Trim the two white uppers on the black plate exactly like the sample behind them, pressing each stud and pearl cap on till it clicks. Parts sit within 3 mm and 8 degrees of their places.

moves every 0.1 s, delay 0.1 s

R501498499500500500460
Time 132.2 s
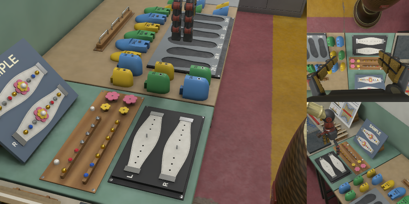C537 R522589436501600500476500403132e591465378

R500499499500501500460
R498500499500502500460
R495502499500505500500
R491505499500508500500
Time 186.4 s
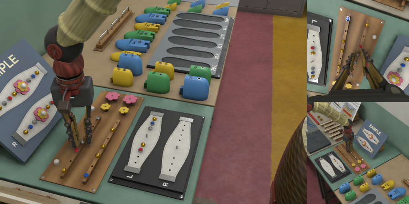C537 R454657413500600500400500498021e526514389

hold
R501498500500500500479
hold
hold
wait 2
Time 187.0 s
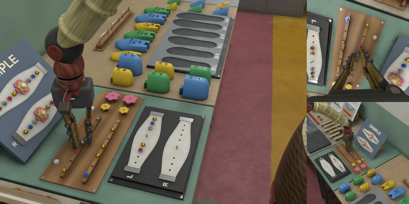C537 R454657413500600500400500498021e526514389

hold
hold
hold
hold
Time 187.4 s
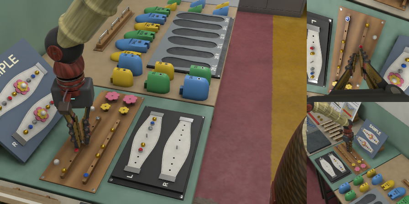C537 R454657413500600500400500498010e526514389

hold
hold
hold
R501495500
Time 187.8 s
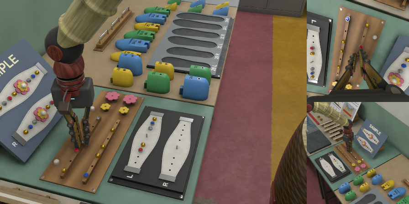C537 R454657413500600500400500498009e526514389

R501490500
R503484500
R506482499
R512484497
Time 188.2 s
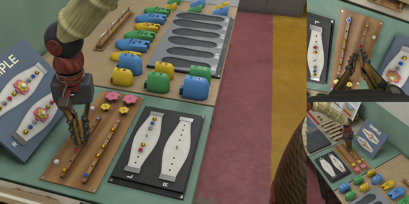C537 R455652413500600500400500498009e529510388

R520488494
R528493491
R535496489
R542498487
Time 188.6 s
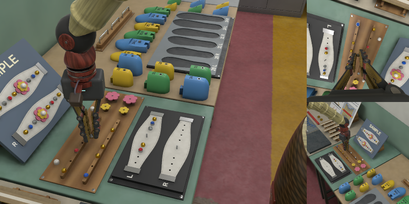C537 R463650410500600500400500498009e533505387

R545499486
R545500487
R542501488
R535502489
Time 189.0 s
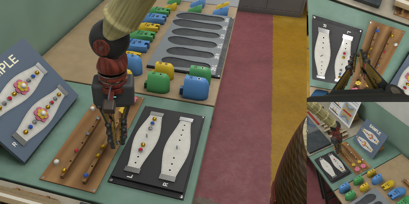C537 R483650403500600500400500498009e544495383

R527503491
R518502495
R512502497
R506500499
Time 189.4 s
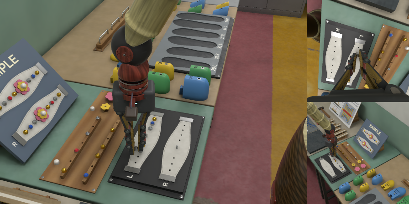C537 R491651401500600500400500498009e546494382

hold
hold
hold
R501498500500500501500
hold
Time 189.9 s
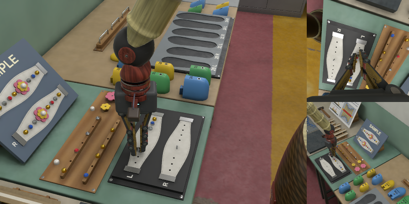C537 R492652400500600500400500498009e547493382

hold
hold
R501503500
R500508500
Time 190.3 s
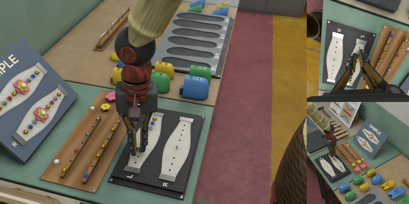C537 R492652400500600500400500498009e547493382

R501509500
R500506501
R501504501
R502505500
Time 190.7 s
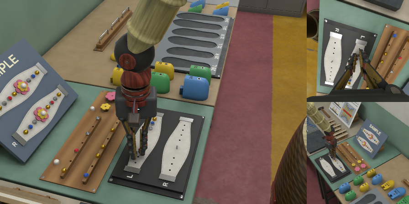C537 R492656400500600500400500498009e545496383

R502507500
R501508500
R501509500
R501512500
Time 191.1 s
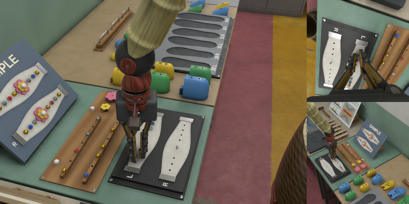C537 R492658400500600500400500498009e543498383

hold
hold
R501512500
hold
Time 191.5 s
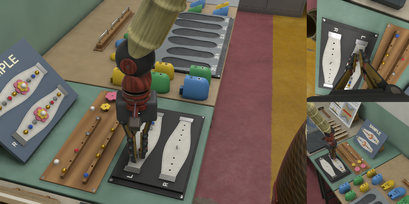C537 R492658400500600500400500498009e543498383

R501511500
R501507500
R501504500
R501501501
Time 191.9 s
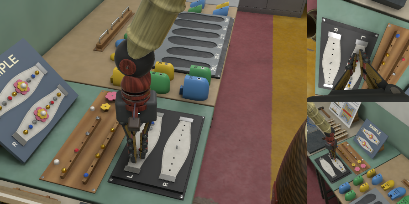C537 R492658400500600500400500498009e543498383

R501498501
R501497501
R501495501
hold
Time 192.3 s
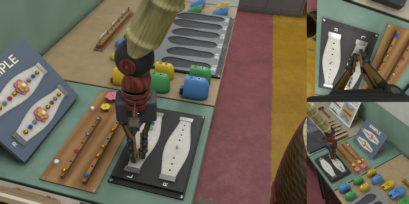C537 R492658400500600500400500498009e543498383

hold
R501495501500500500512
hold
hold
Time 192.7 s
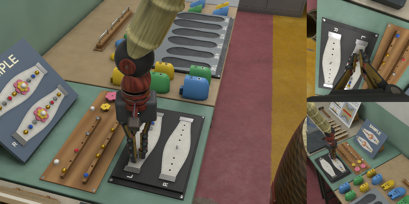C537 R492658400500600500400500498010e543497383

hold
hold
hold
R501497500
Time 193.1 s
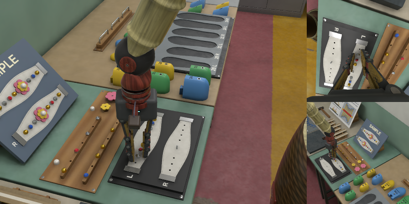C537 R492657401500600500400500498021e544497383

R501493500
R501488500
R500484500
R496484500
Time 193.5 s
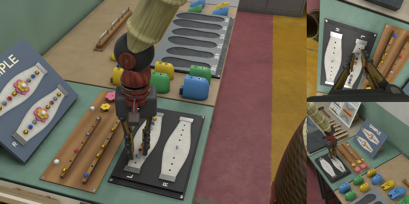C537 R492653401500600500400500498021e546494382

R490486500
R482491500
R474495500
R468499500
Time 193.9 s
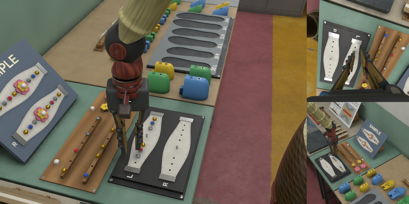C537 R486649401500600500400500498021e545494382

R463500500
R466502500
R471503500
R480504500
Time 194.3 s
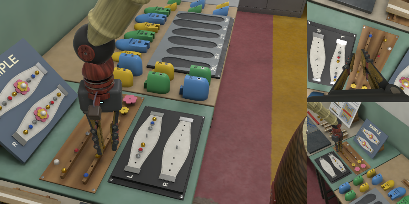C537 R471651401501600500400501498021e538499382

R487503500
R493501501
hold
hold
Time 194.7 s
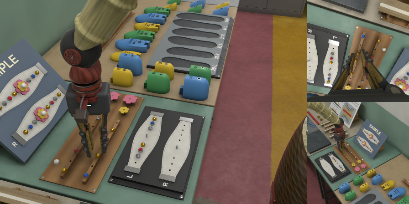C537 R465652401500600500400500498021e534503382

R502499500
hold
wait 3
R502503501
R502507501
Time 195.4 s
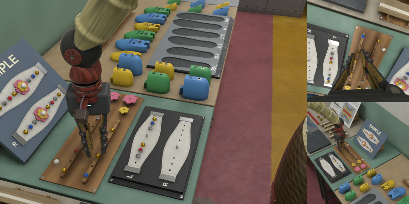C537 R466653401500600500400500498021e534504382

R502509500
R501507500
R501505500
R500502501
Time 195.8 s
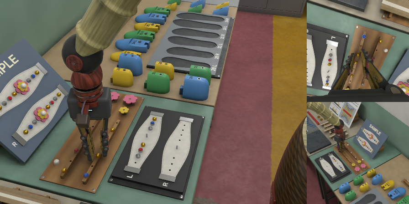C537 R466657400500600500400500498021e532506382

hold
hold
R502498500500500500479
hold
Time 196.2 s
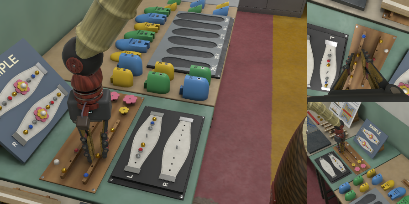C537 R466657401500600500400500498021e532506382

hold
hold
hold
hold
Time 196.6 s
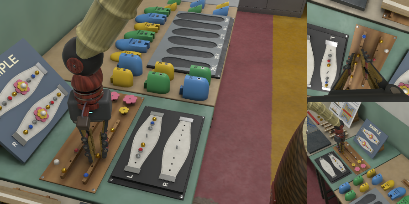C537 R466657400500600500400500498011e532506382

hold
hold
hold
hold
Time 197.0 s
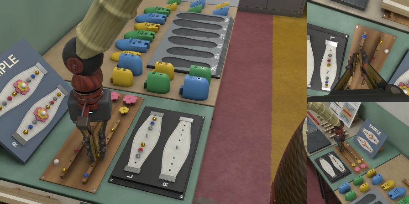C537 R466657400500600500400500498008e532506382

hold
hold
R501495501
R501491501
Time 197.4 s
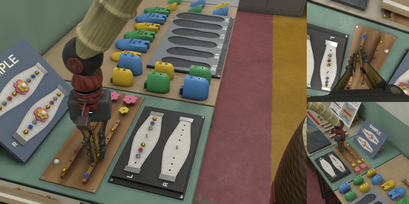C537 R466657401500600500400500498008e532506382

R503485500
R505482499
R511484498
R517488498499500500500
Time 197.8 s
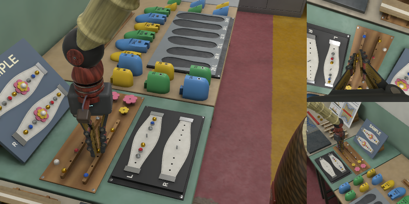C537 R468651400500600500400500498008e535501381

R525494496
R530497495498500501500
R535500494
R535500495498500500500
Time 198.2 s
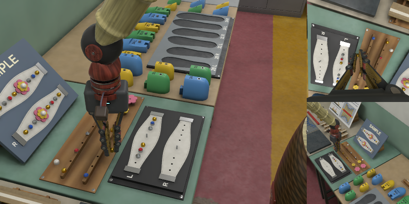C537 R477650398499600498400499498008e540497381

R530502495
R524503496499500500500
R516502497
R511501498499500500500
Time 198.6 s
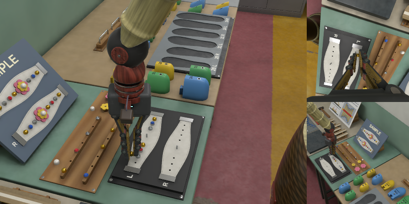C537 R489651396499600497400499497008e546494381

hold
hold
R501499501
Re494499501
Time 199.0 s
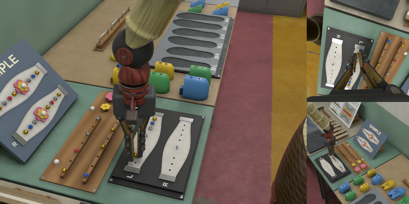C537 R490651396499600496400499497008e547493381

hold
hold
hold
R501503500
R501507500
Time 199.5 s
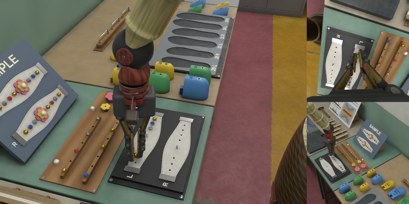C537 R490652396499600496400499497008e546493381

R501508500
R500506500
R501505500
R501505501
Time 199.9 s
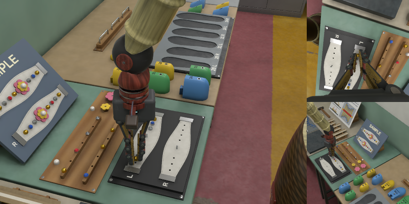C537 R490655395499600496400499497008e544495382

R501506501
R501508501
R501509500
R501512500
